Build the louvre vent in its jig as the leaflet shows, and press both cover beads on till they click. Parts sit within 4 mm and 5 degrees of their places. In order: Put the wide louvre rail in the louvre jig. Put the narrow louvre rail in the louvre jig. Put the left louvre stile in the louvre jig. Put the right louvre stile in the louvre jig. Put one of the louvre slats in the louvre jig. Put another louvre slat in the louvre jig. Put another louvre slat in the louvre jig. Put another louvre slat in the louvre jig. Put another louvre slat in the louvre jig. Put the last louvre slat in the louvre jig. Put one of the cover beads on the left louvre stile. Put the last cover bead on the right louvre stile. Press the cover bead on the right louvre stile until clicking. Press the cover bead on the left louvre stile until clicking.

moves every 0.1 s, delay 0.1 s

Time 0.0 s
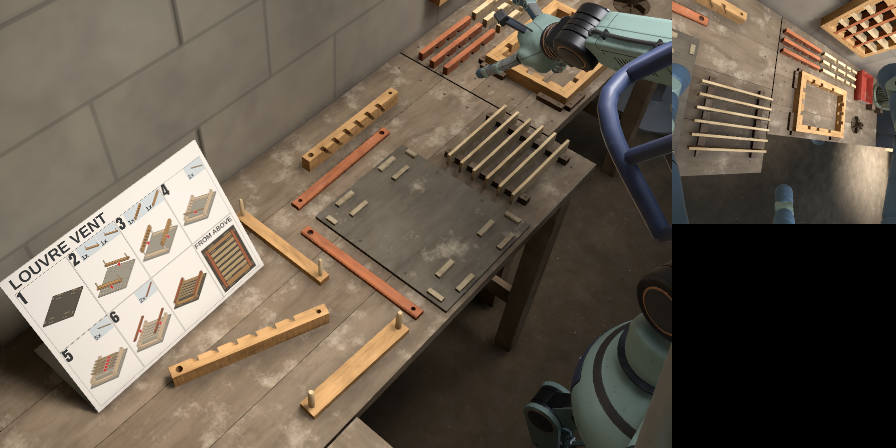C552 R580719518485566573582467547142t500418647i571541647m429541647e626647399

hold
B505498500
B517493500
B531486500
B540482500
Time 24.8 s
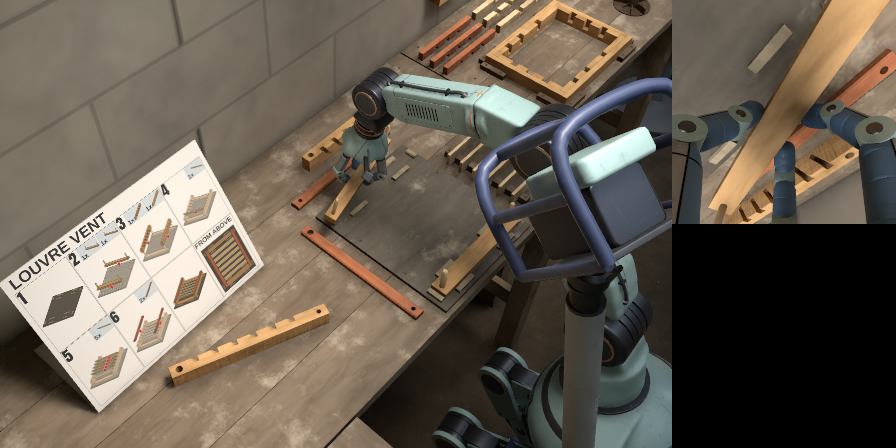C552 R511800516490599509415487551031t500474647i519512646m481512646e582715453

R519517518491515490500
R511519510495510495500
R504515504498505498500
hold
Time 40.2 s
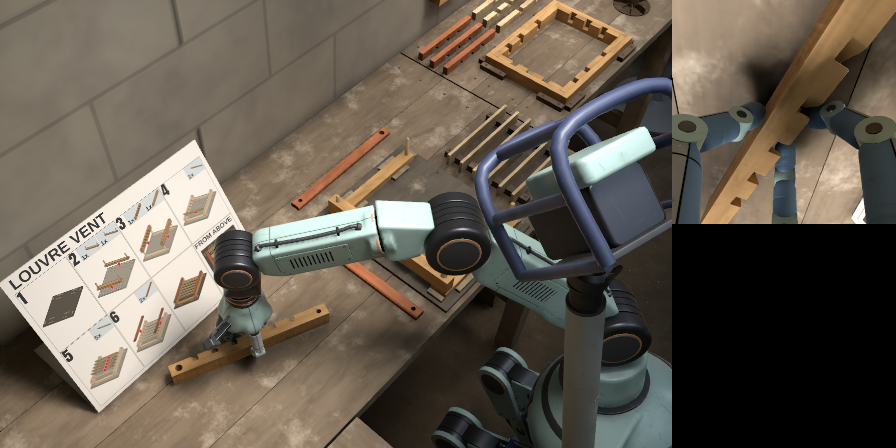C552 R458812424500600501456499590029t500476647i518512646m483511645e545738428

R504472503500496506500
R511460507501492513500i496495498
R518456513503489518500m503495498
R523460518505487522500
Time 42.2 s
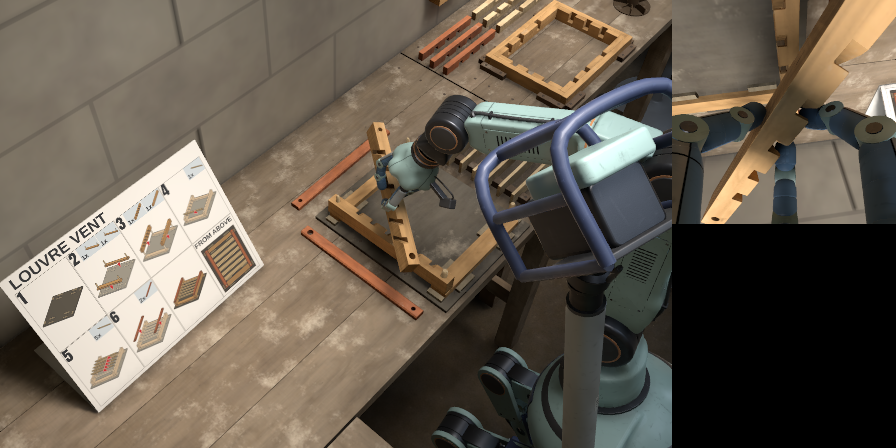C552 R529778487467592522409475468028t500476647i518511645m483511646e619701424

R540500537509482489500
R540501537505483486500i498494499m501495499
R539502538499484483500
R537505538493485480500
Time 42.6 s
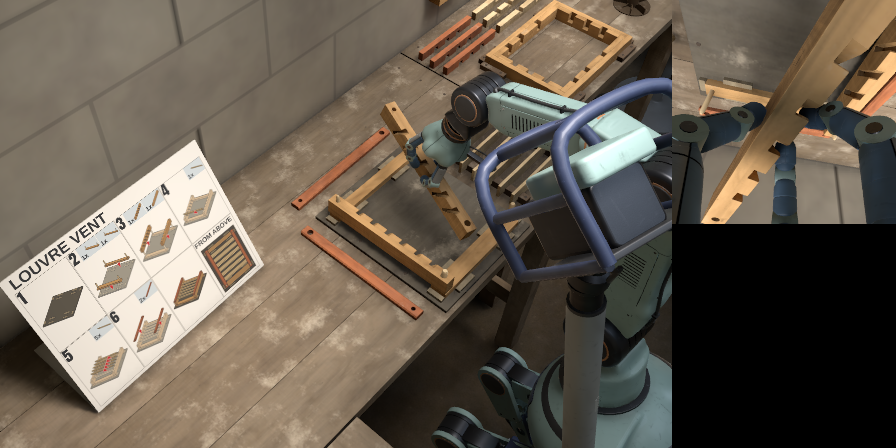C552 R547778503479596521418495443028t500476647i518511646m483511646e613701422

R534511536489486481500
R532519533488488484500
R524523524490491488500
R513522513495494493500
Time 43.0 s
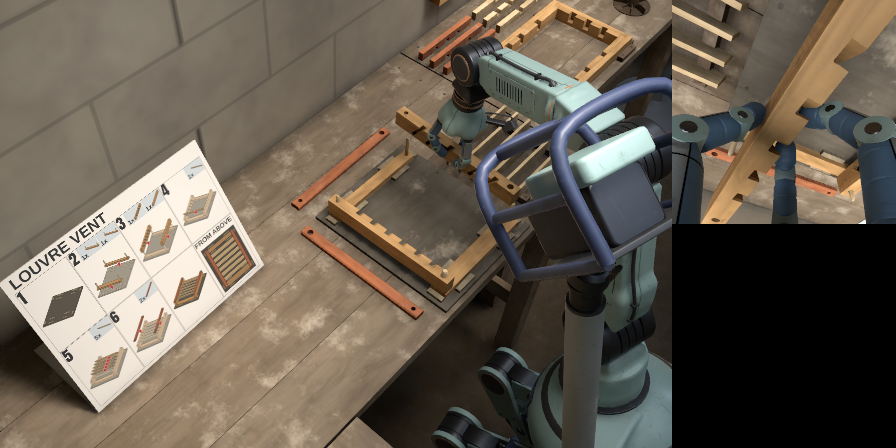C552 R560784515498600505429502430028t500476647i518511646m483511646e603704435

R505516505498497498500
R502507501
hold
R499500500501500499500
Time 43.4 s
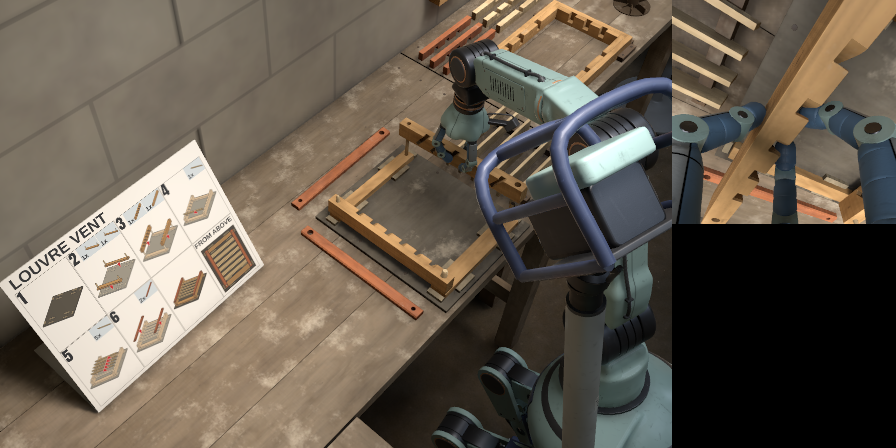C552 R562790517501600501432502426028t500476647i518511646m483511646e599705441

hold
Ri498494498m500494499
R500501500501500502500
R501505499502500504500
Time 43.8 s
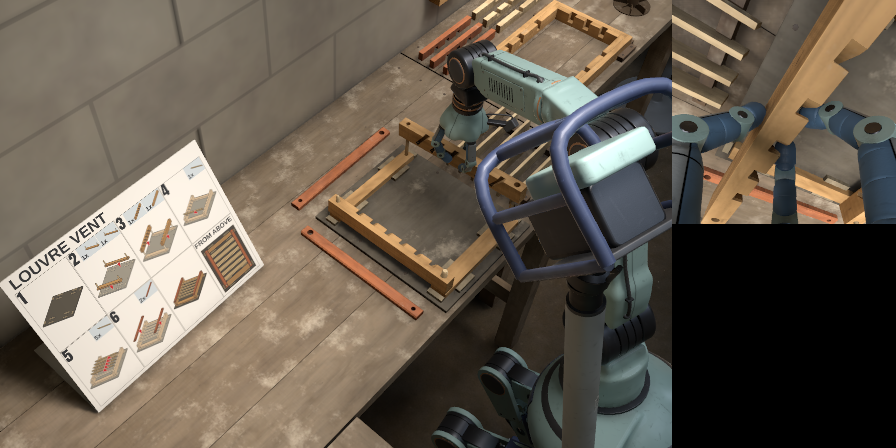C552 R562790517502600502432503426028t500476647i518511646m483511646e599705441

R502508499502500504500
R501510499
R500510500
R499508500
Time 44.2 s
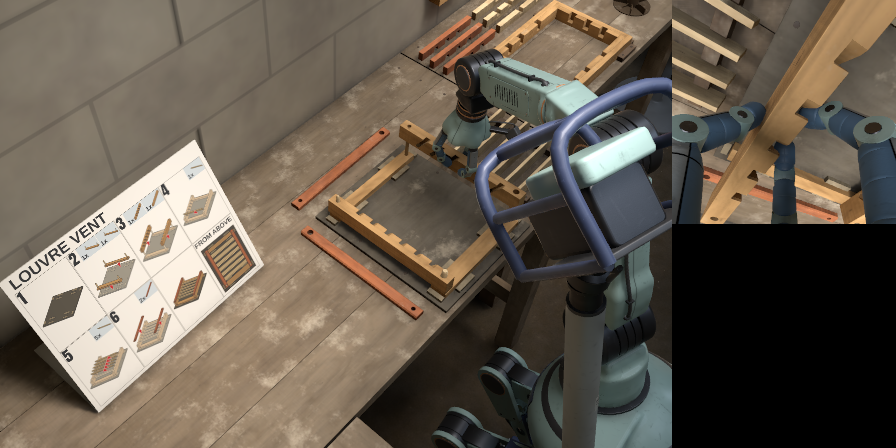C552 R562794517497600504432501426028t500476647i518511646m483510646e600705439

R500505500
hold
R500500500
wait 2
R500507499
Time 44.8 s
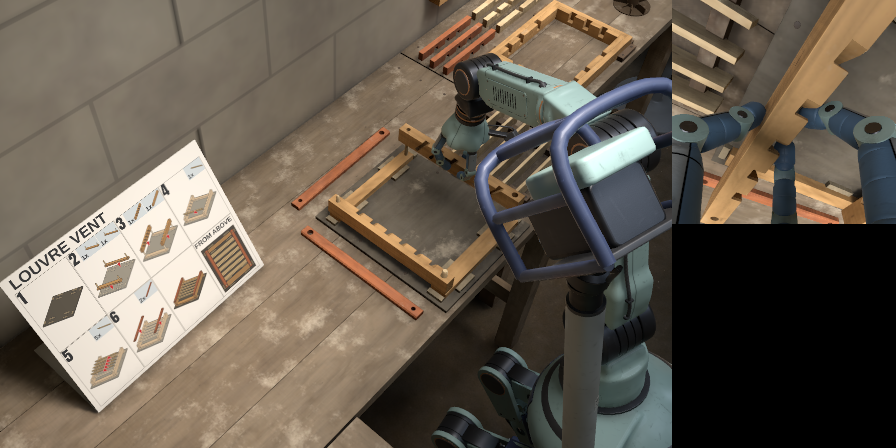C552 R562796517497600504432501426028t500476647i518511646m483510646e600705440

R500515499
R500519500
R500519500
R500516500
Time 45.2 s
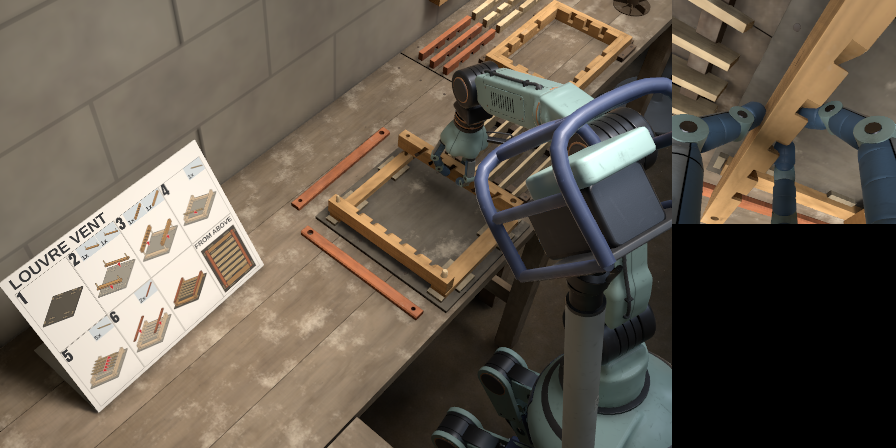C552 R562803517498600504432501426028t500476647i518511646m483510646e599706442

R500511500
R500505500
R500501500
hold
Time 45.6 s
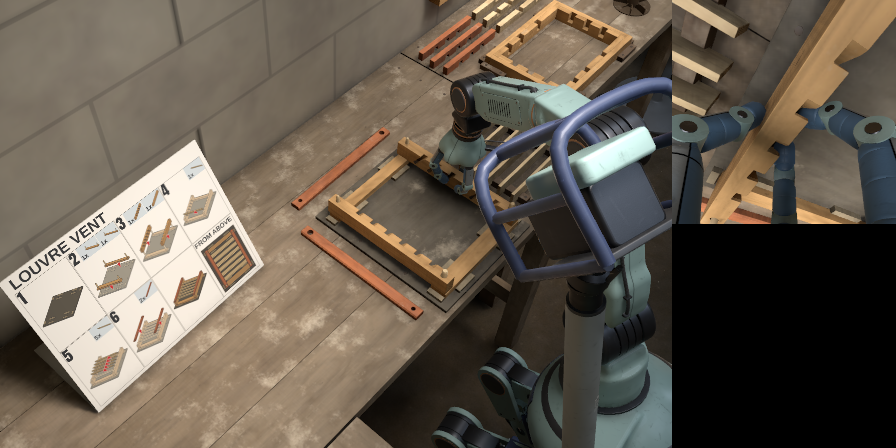C552 R562807517497600504432501426028t500476647i518511646m483510646e598706443

R500501500
Rt500507497i499496498m500496499
Rt500502499i500499500m500499500
R500500500t500499500i501501500m499501500
R500499500t500497500i503502500m497502500
R500497500t500495500i505502500m495502500
R500488500t500491500i510505501m489505501
R501480501500502501500t500494500i508504501
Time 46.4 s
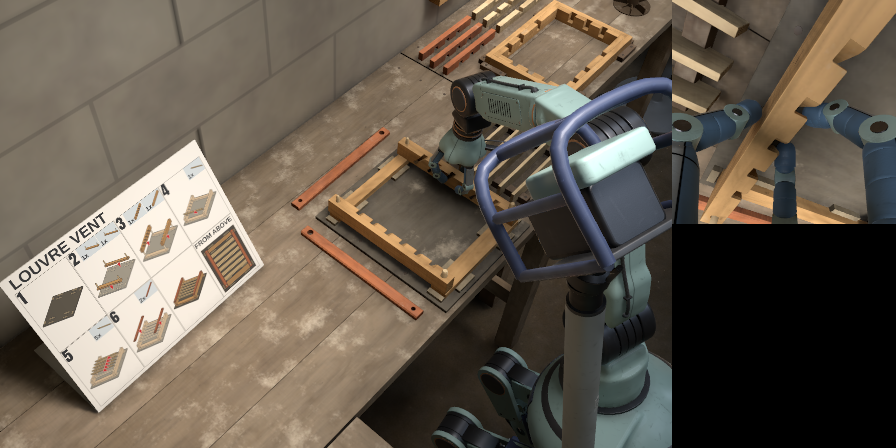C552 R562805517497600504432501426037t500471647i522513645m479513646e598706443

R505478503502512503500
R509480506505522504500
R513486509507528505500
R514493511507531507500
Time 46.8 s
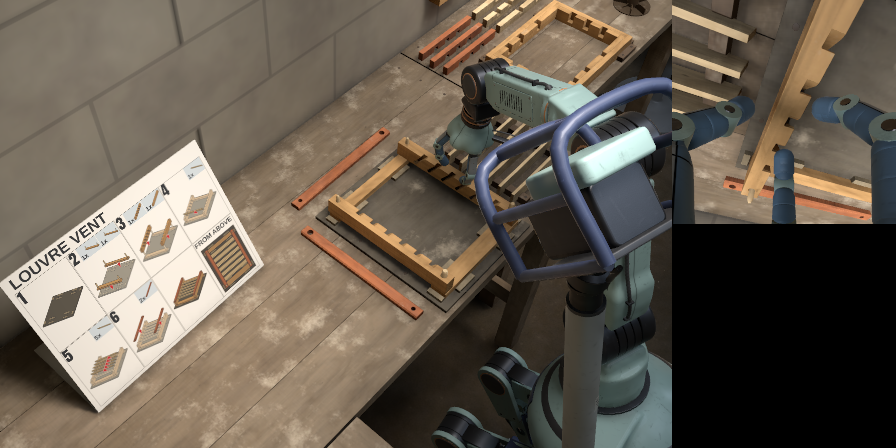C552 R565796519494599510417501444051t500466647i528516646m471516647e601704438

R514497511506531508500
R514499510505531509500
R514500510505530510500
R515500511505530510500
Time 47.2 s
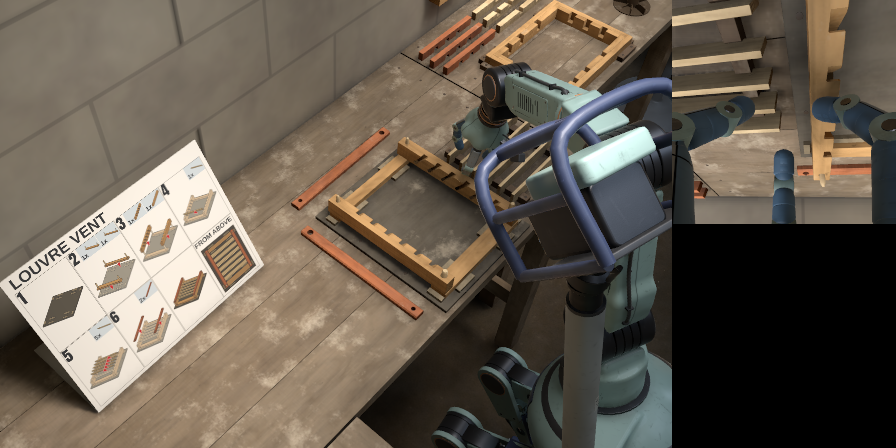C552 R571795524489597523401492488051t500466647i528516646m471517647e603703433

R515501511504529511500
R515503511504527511500
R513505509503521509500
R509507506502514506500
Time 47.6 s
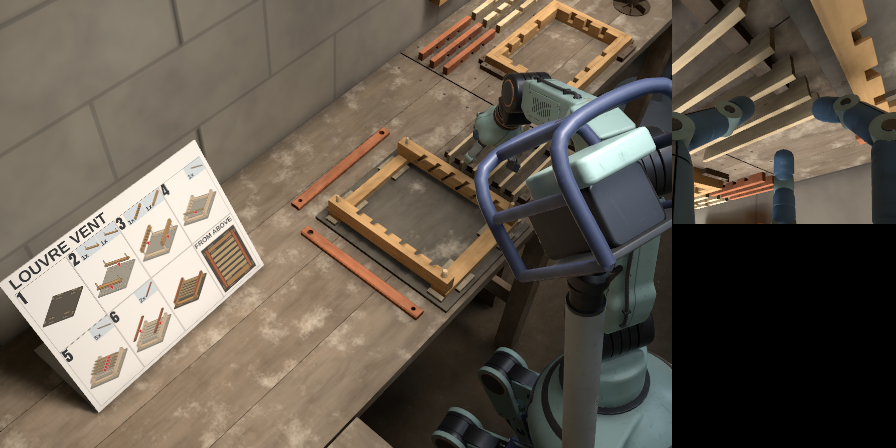C552 R577796529486593534407475528051t500466647i528516646m471517647e604703430

R504505503501507503500
hold
hold
B499499500
B492495500
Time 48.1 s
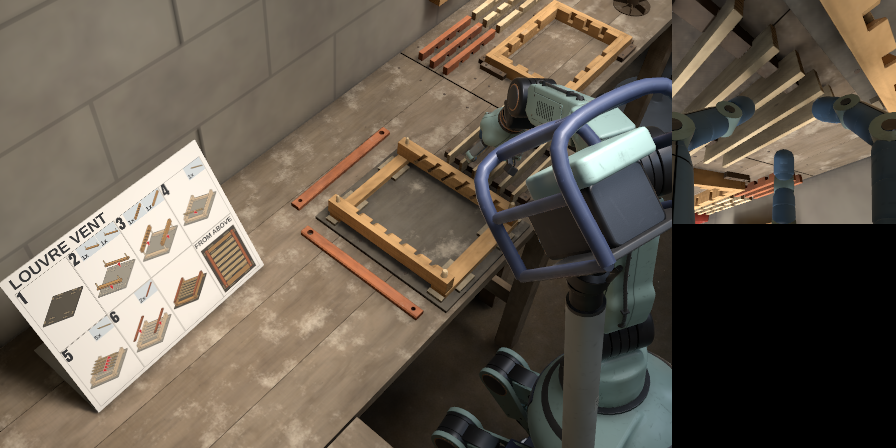C552 R579797530485592536412471537051t500466647i528516646m471517647e603703430

B479488500
R503499500 B466481500
B458476500
B458476500
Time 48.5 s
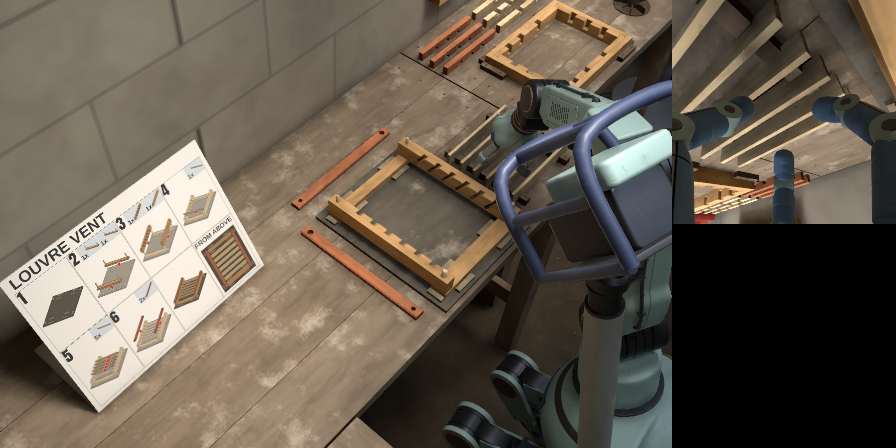C552 R591797529485592536411471537051t500466647i528516646m471517647e619703428

B464479500
B475486500
B488493500
hold
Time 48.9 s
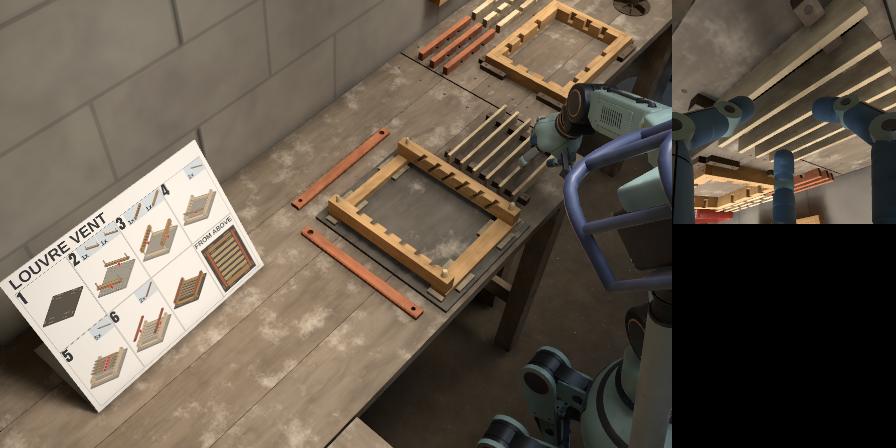C552 R607797526485592536412471536051t500466647i528516646m471517647e631703426

hold
hold
hold
R500500500
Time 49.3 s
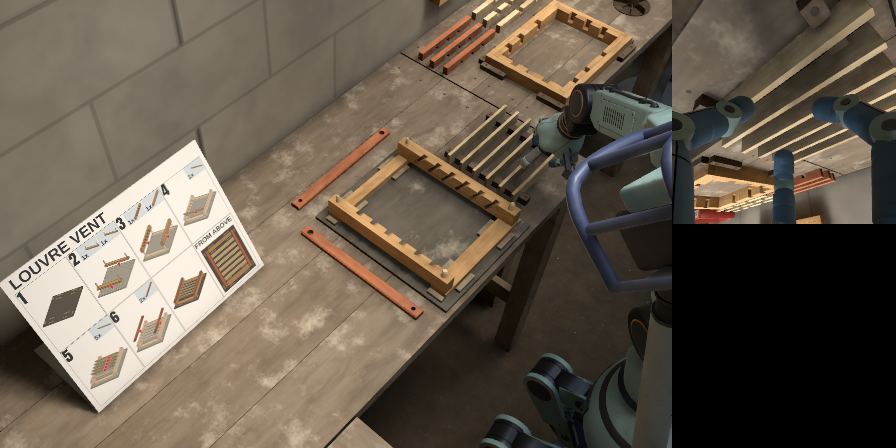C552 R607797526485592536411471536051t500466647i528516646m471517647e631703426

hold
hold
R505500504498504504500t500505500i497498501m504497500
R509501507495508508500i498499500m502499499
R509506508491513511500t500511496i487492495m514492495
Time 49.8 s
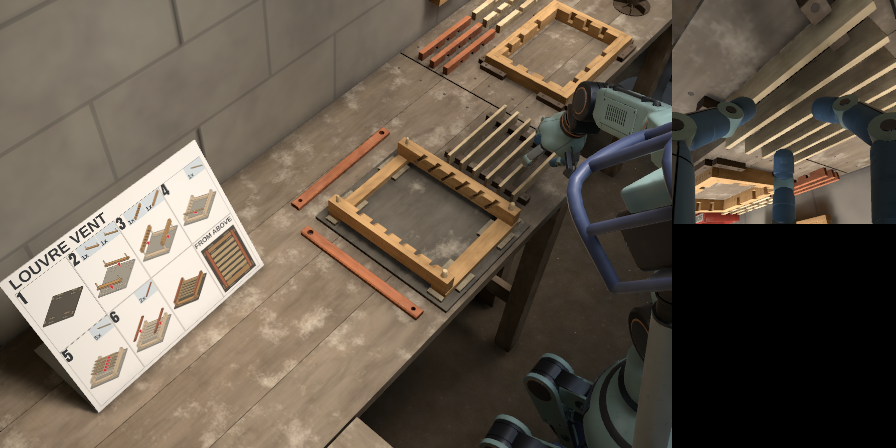C552 R608797527483592535414468541047t500469647i527516647m473515647e631703426

R508512506489515513500t500505500i496497500m504498500
R505514504491512511500t500503501i498499501m502499501
R502513502494509507500t500501502i500500502m500500502
R500508500497505503500t500505498i493496498m506496498
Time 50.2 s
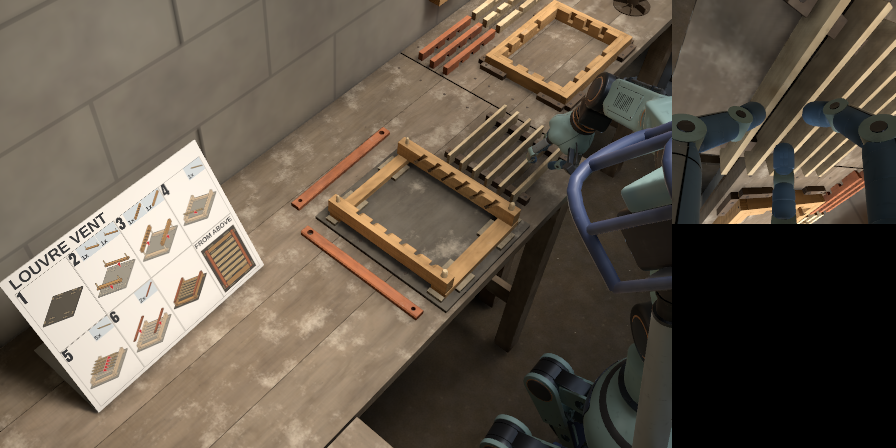C552 R611802529473593526430463561034t500475647i522512646m478512646e630704434

Rt500520490i475486486m524486486
Rt500506498i493496497m507496497
Rt500511496i487493493m513493493
R500501500t500489505i512507507m488507507
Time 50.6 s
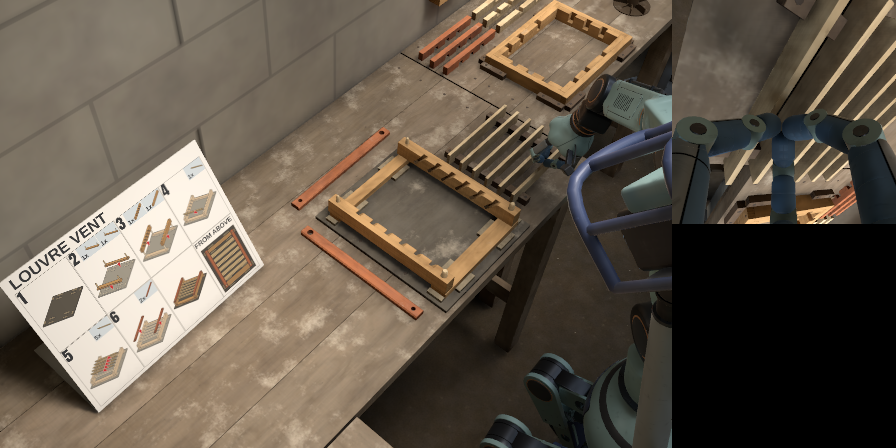C552 R611804529473593525432463563004t500488642i508504640m492504640e630705436

R500505500t500490505
R500509500m489507506
R500511500
R500511500t500499500
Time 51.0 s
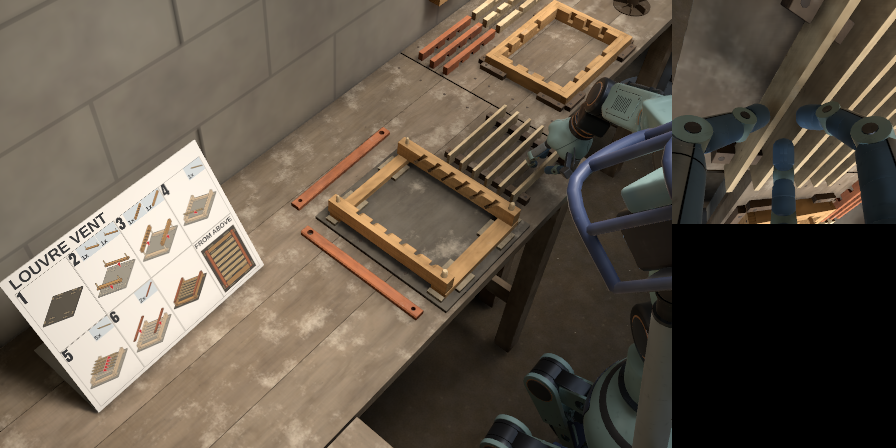C552 R611806529473593525432463563026t500479647i518510646m482510646e630705437

R500510500
R500508500
R500505500
hold
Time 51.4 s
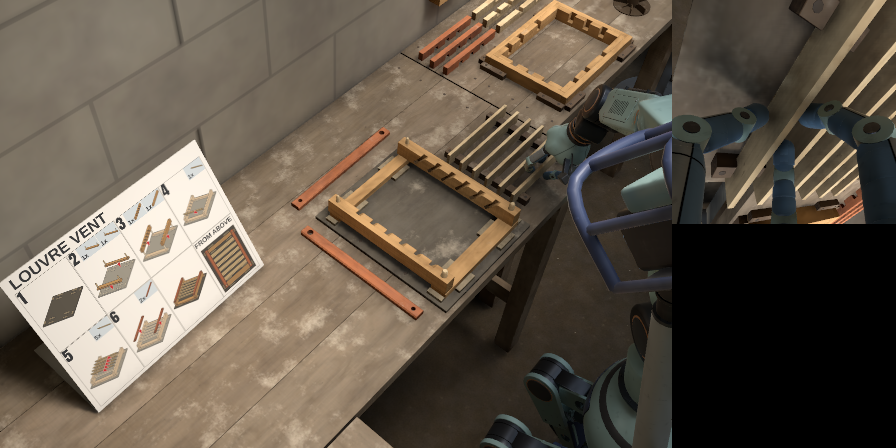C552 R611810529473593525432463563027t500478647i518510646m481511646e630706439

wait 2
Rt500505500i496498500m504498500
hold
Rt500505500i496498500m504498500
Rt500505500i496498500m504497500
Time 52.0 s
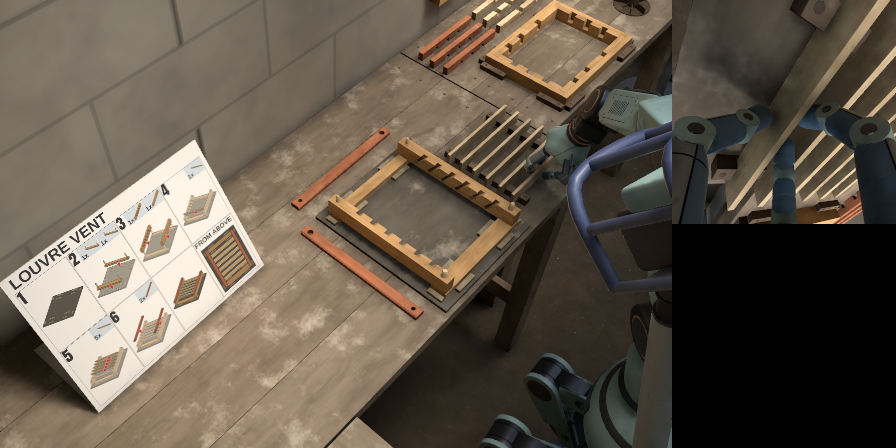C552 R611811529473593525432463563020t500482647i516509646m484509647e629706439

Rt500505500i496498500m504497500
Rt500505500i496498500m504497500
Rt500499500i496497500m505497500
Ri496497500m505497500
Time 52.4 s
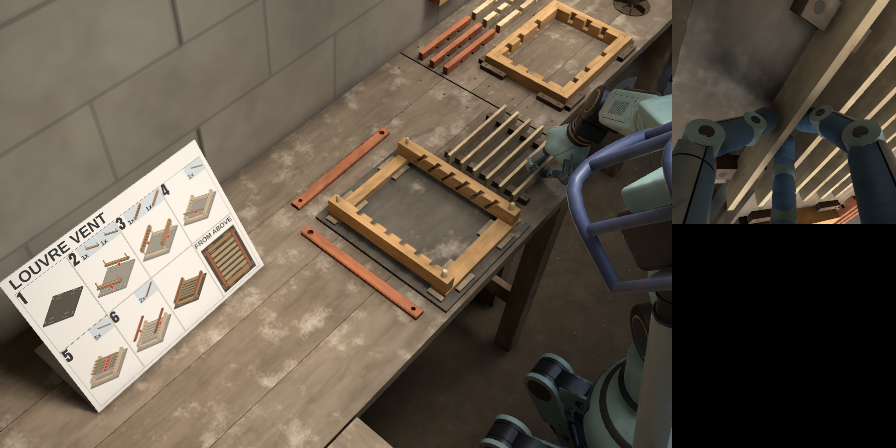C552 R611811529473593525432463563013t500486647i512508647m488507647e629706439

R500500500i495496499m506496499
Ri495497499m506496499
Ri495497499
Rt500502499i499499499m502498499
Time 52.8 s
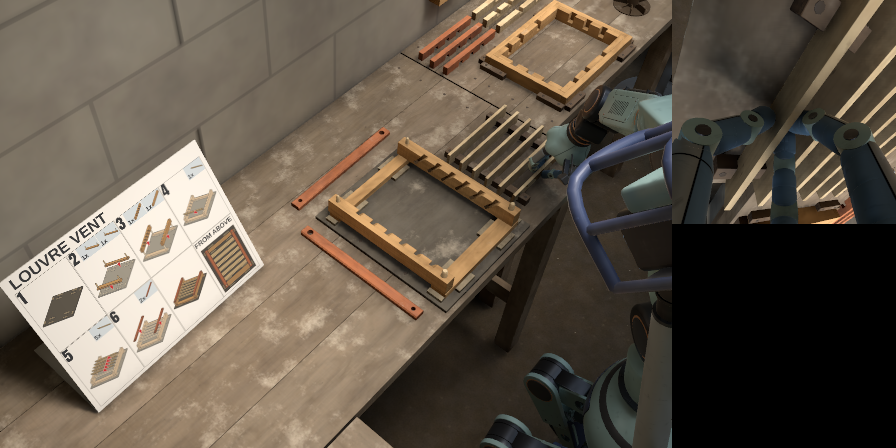C552 R611810529473593525432463563007t500483647i508505647m493505647e629706439

Rt500506498i495497497m506496496
hold
R500495500
R500486500
R497475499501500500500
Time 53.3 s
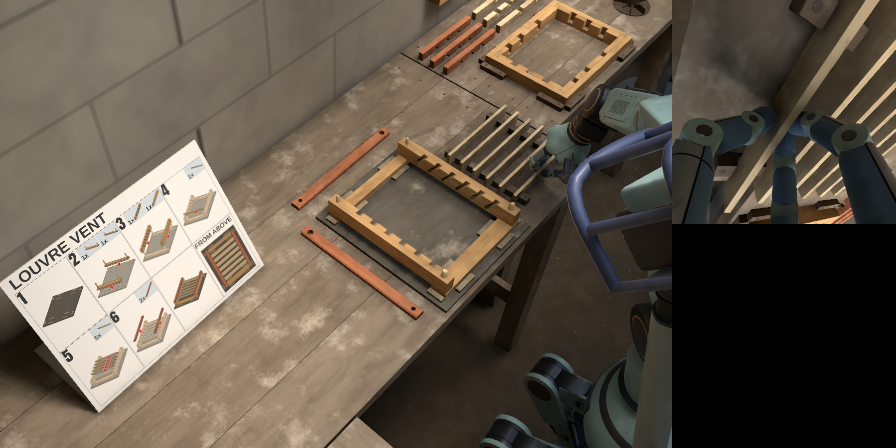C552 R611809529473593525432463563005t500484647i507504647m494504647e630705439

R492465498503500499500
R483462496504501498500
R471467492505501496500
R460477489505501496500
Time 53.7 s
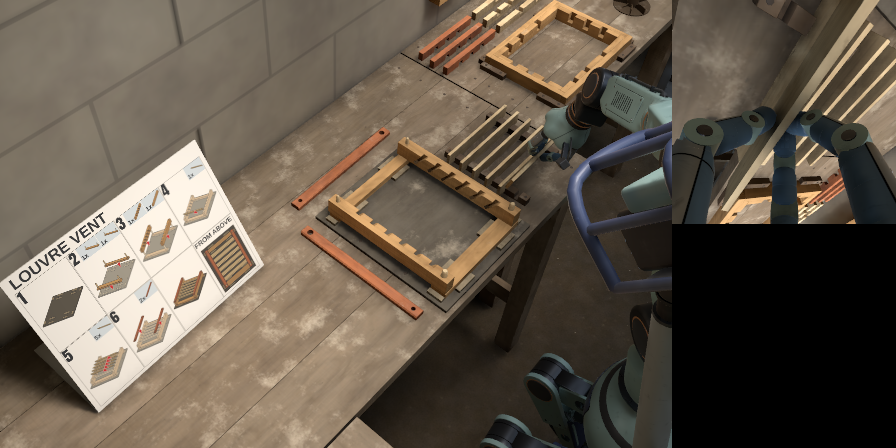C552 R606794528475592530432462562005t500484647i507504646m494504647e630704430

R454488487504501498500
R455496483
R457499476499499502500
R463500468497499503500
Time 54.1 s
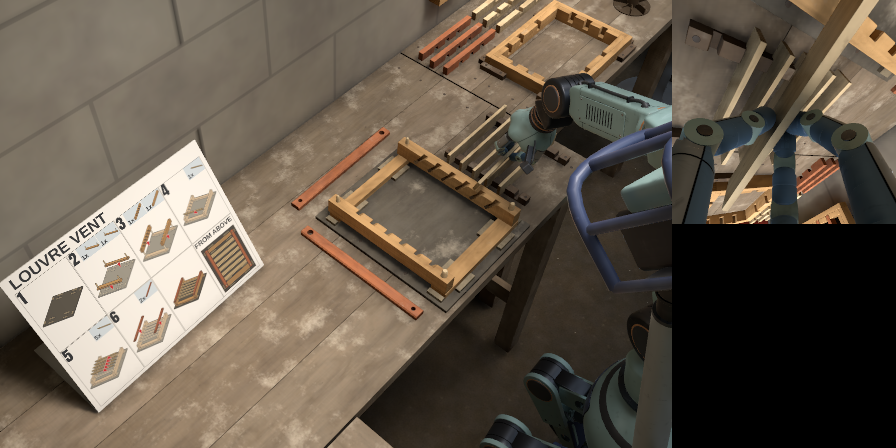C552 R586790521479591535431461561005t500484647i507504646m494504647e633703425

R471500461497499503500
R479500456497499504500
R486500452498499506500
R491501451500499507500
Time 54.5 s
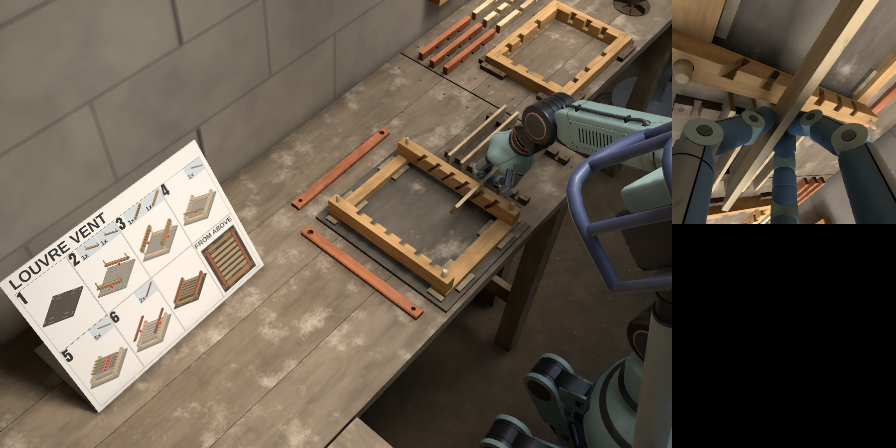C552 R574789503474591531432460561005t500484647i507504646m494504647e639702420

R493501450502499508500
R493503453503499508500
R492506455504499507500
R491509466503499505500
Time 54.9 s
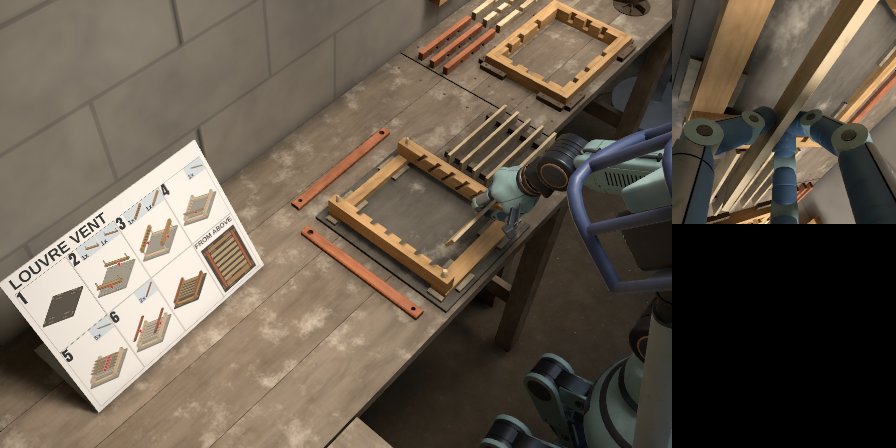C552 R571790482463586535437449558005t500484647i507504646m494504647e654702411

R491511482502500503500
R493511494
R496506498499500501500
hold
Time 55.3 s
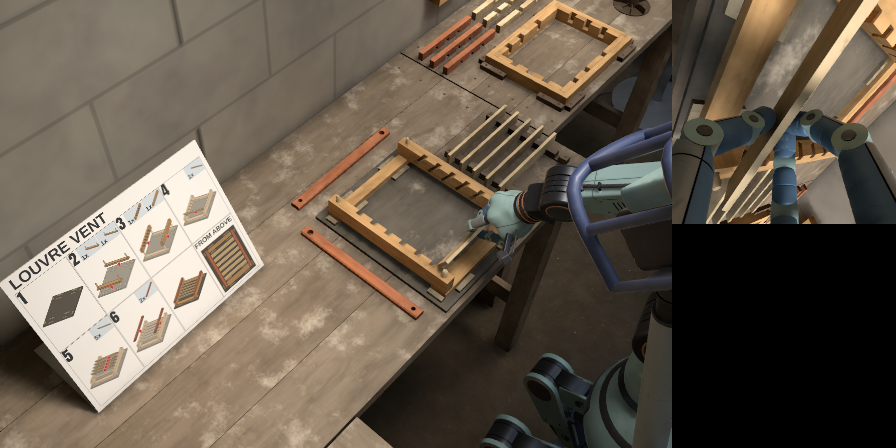C552 R567795475460584537439445557005t500484647i507504646m494504647e661702414

R501499500
hold
hold
R500501502502500501500
